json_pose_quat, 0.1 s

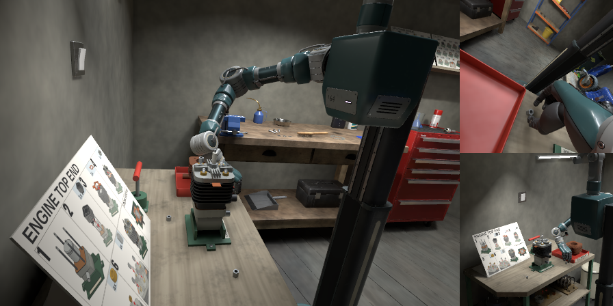R 331 -177 830, 0 0 -100, -100 10 0, 13, tips 15 27 124, 15 66 125, 7 44 75, -10 40 66, -21 40 59. Base. Camera 574 645 1265, -26 -92 -30, -97 23 12
{"arm": {"position": [0.331, -0.177, 0.830], "rotation": [0.003, 0.672, -0.740, 0.000], "gripper": 0.013, "thumb": [0.015, 0.027, 0.124], "index": [0.015, 0.066, 0.125], "middle": [0.007, 0.044, 0.075], "ring": [-0.010, 0.040, 0.066], "little": [-0.021, 0.040, 0.059]}, "base": [0.000, 0.000, 0.000]}

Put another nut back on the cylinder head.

{"arm": {"position": [0.331, -0.179, 0.819], "rotation": [0.003, 0.674, -0.739, 0.000], "index": [0.015, 0.065, 0.125], "middle": [0.007, 0.044, 0.074], "little": [-0.021, 0.040, 0.060]}}
